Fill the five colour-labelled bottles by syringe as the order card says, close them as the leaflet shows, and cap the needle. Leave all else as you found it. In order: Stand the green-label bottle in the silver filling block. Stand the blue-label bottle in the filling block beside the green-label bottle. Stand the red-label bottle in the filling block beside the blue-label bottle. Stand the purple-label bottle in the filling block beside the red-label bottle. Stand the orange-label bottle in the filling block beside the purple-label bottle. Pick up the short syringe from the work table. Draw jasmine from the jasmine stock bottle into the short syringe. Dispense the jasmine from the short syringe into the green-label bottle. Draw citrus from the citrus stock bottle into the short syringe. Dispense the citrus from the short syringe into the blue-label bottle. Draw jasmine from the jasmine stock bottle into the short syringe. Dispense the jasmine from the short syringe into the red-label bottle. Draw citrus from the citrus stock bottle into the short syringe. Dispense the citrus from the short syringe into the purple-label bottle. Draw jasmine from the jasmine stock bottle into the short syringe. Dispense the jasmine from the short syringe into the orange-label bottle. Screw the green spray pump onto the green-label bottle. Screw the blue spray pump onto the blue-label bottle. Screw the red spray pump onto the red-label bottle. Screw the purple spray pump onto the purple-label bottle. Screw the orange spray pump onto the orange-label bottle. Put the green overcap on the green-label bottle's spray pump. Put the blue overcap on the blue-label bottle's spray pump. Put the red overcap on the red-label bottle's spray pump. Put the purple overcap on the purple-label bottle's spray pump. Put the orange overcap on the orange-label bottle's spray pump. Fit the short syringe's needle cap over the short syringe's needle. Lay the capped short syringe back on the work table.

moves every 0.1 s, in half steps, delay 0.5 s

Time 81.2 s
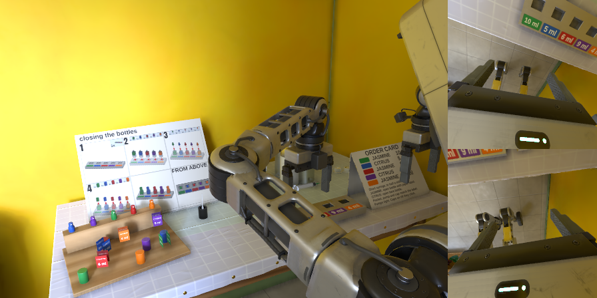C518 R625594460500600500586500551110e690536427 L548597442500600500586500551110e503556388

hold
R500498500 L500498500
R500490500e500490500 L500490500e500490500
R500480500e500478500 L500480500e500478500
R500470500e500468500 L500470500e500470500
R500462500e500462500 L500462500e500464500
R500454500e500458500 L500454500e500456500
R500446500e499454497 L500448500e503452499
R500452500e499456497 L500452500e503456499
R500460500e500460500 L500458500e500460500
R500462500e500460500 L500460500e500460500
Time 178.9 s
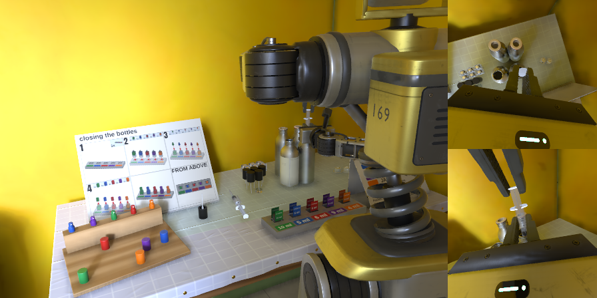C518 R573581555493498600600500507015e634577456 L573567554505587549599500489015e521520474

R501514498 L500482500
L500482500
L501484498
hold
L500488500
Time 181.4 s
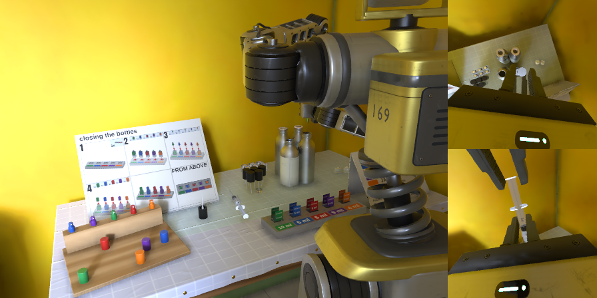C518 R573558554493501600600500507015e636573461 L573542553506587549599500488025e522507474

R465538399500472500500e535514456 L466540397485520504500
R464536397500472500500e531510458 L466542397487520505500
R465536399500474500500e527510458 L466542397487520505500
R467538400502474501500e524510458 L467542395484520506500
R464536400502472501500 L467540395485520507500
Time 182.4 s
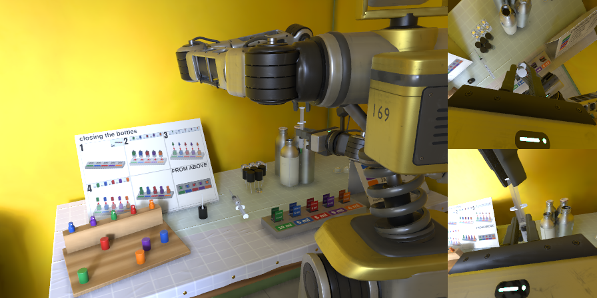C518 R555573502448501585585500552015e653583438 L556556501513596525589500454025e482515463

R497526493 L500528493497502501500
hold
R500502500
hold
R502496504 L499496502
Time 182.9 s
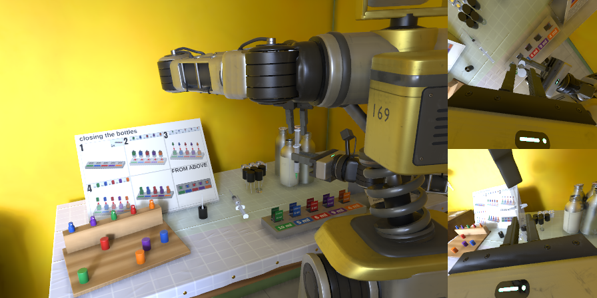C518 R548584480432500573573500568015e657584429 L549568479511598515581500441025e473520457

R505480513498502499500 L501480513503498499500
R510464528498506499500 L507464529504494498500
R519458557500516500500 L518458556505488496500
R526458583502522501500e486496534 L527458581509484494500
R531460594500524500500e486494541 L531460594511482495500
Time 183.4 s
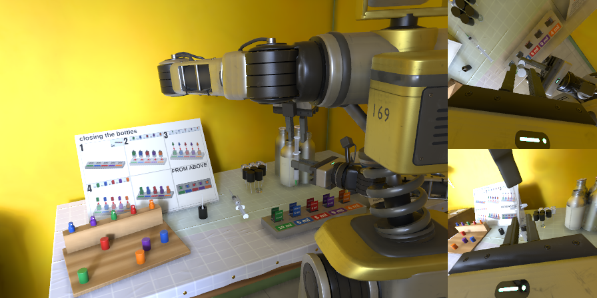C518 R547587479431500573573500569015e656585428 L549571479511598514581500441025e473522456

R534460596500526500500e482492541 L531458596512482493500
R533460593500526500500e478492539 L532458595512482493500
R532460595500526500500e476490539 L531458594513480495500
R532460595500526500500e473488542 L531458596513480495500
R533460593500526500500e472486544 L531456596513482495500
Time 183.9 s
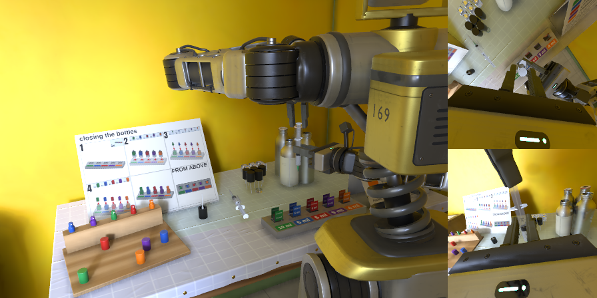C518 R551579491439501579579500561015e655584433 L552563490512597519585500447025e477518460

R533460593500526500500 L531458594512482496500
R533460593500524500500 L529458595514480497500
R532460592500524500500 L531458596515480496500
R532462592500526500500e464474548 L531458596515482496500
R529466588500524500500 L528464590514484497500
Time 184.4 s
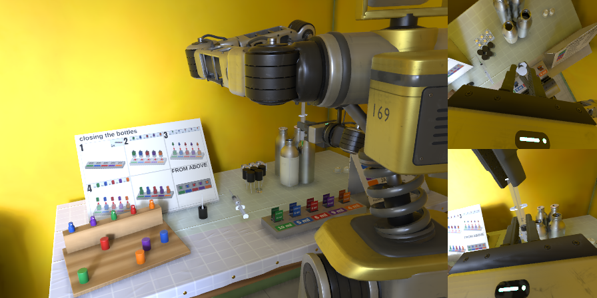C518 R560568517460501592592500540015e649581444 L561551516512594531593500464025e491512468

R527478577500520500500 L525476580513484499500
R517504550500514500500 L517502553510488500500
R509526523 L509524526
R503522507 L502522511
R502510501
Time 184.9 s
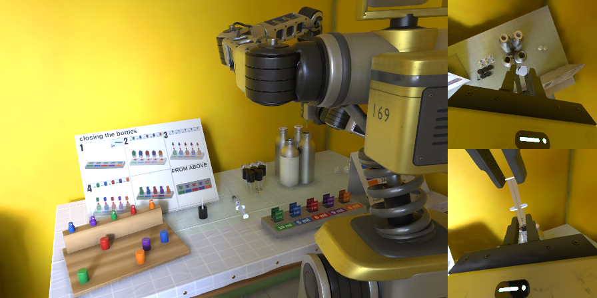C518 R569557543483501599599500517015e640576457 L569540542509590543598500480025e510506473

L500502500
hold
hold
hold
R498516499 L500518500
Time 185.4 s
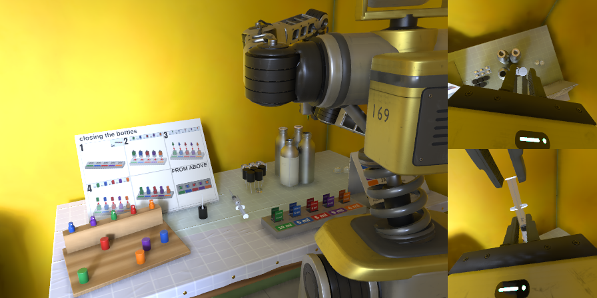C518 R573558555494501600600500506015e635573461 L573540554506587549599500489025e524506474

R497536498 L498538499
R496554499 L498554499
R498562499e496508488 L500562500500500500497
R498566499e498508489 L501566498
R500566500e495508489 L500566500
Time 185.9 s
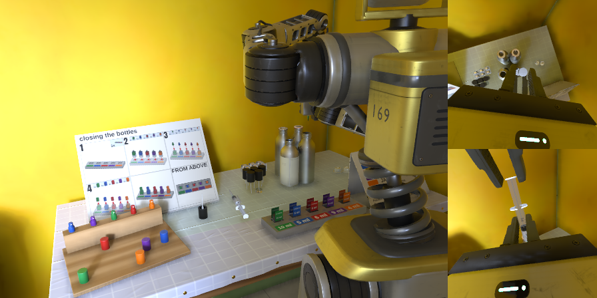C518 R573558555493501600600500507015e635573461 L573540554506587550599500489025e523506474

R498558499498500499500 L500558500
R500544500 L500544500
R501526498 L498524499
hold
R500500500
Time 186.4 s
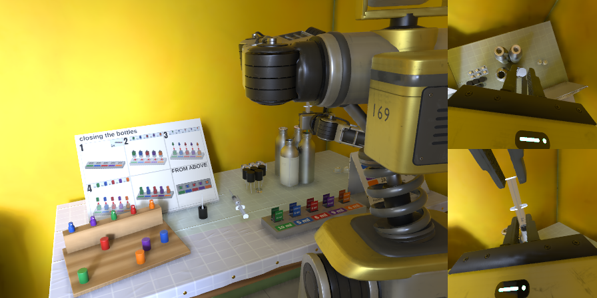C518 R573572555494500600600500506015e635576457 L573555554505587550599500489022e521513474

L503500499500500500486
hold
L500500500
hold
hold
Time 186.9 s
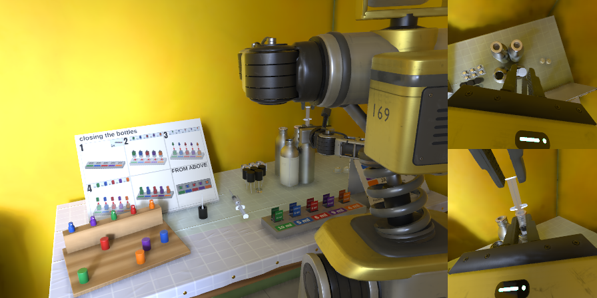C518 R573582554494501600600500506015e633577455 L573565554506587550599500489022e520518474

L500502500
R500498500 L500506500
hold
hold
hold
